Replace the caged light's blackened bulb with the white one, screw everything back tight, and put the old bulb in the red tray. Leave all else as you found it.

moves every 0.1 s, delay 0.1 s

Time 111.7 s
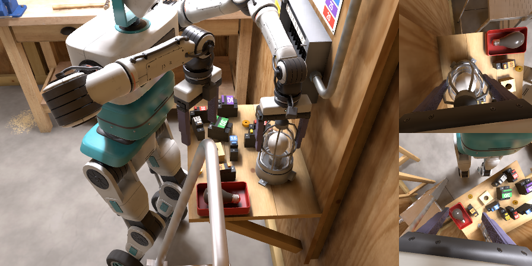C544 R497674433500600500562500578100e441606383 L554700444500600500400500495107e533616514

L500500500500557500500e505506503
L500500500500558500500
L500500500500559500500
L501500500500559500500
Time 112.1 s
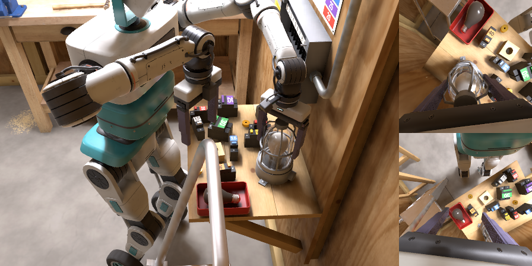C544 R497674433500600500562500578100e441606383 L554701444500600500439500579107e537621516

L501500500500559500500
L501500500500558500500e503506502
L501500500500558500500
L501500499500559500500
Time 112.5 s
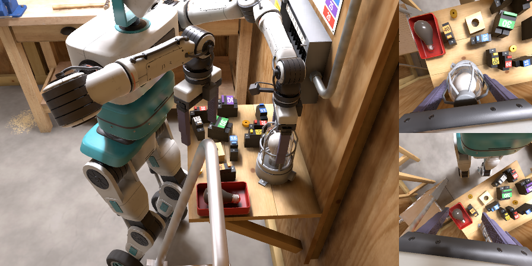C544 R497674433500600500562500578100e441606383 L554701444500600500524500597107e539624517

L501500499500559500500
L501500499500555500510
L501500499500534500507
hold
